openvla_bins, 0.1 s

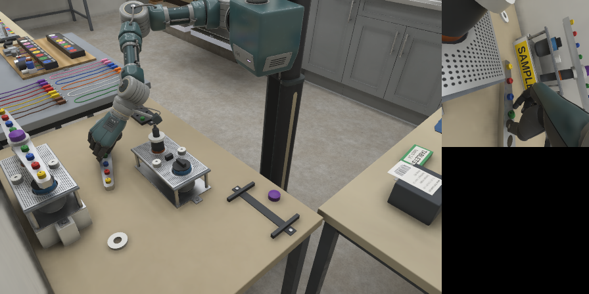R -361 23 1014, -42 62 67, -34 57 -75, 13, tips 15 27 124, 15 67 125, 6 43 74, -9 40 66, -21 39 59. Base. Camera 1458, -1 -80 -60

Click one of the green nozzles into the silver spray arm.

128 128 128 128 128 128 37 128 128 128 128 128 128 128 128 128 128 128 128 128 128 128 128 128 128
